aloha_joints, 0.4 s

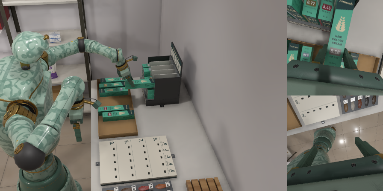R joints 137 69 -94 132 -105 132 -161, 301 -280 307, 0 0 -100, 0 -100 0, 110. L joints 87 51 -78 104 95 -97 82, 567 263 147, 41 1 -91, 2 -100 0, 44. Torso joints 332. Base. Camera 439 -1199 1140, 11 80 -60, 99 -13 1
[1.523, 0.894, -1.358, 1.809, 1.660, -1.695, 1.439, 0.40, 2.385, 1.211, -1.635, 2.313, -1.829, 2.304, -2.816, 1.00, 0.332, 0.000, 0.000, 0.000]

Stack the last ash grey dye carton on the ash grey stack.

[1.517, 0.759, -1.331, 1.530, 1.626, -1.640, 1.270, 0.31, 2.386, 1.211, -1.635, 2.313, -1.828, 2.304, -2.815, 1.00, 0.332, 0.000, 0.000, 0.000]
